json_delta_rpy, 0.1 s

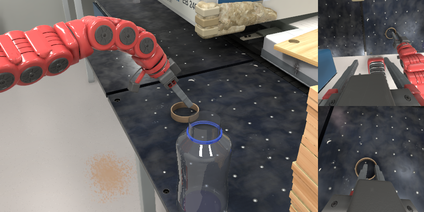R 787 -101 959, 54 -3 -84, -6 -100 0, 22. L 710 78 1223, 0 0 -100, 0 -100 0, 80. Camera 404 -837 1484, 32 77 -55, 91 -40 -4

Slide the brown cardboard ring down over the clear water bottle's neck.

{"right": {"position": {"x": -2.8, "y": -5.7, "z": -3.0}}}
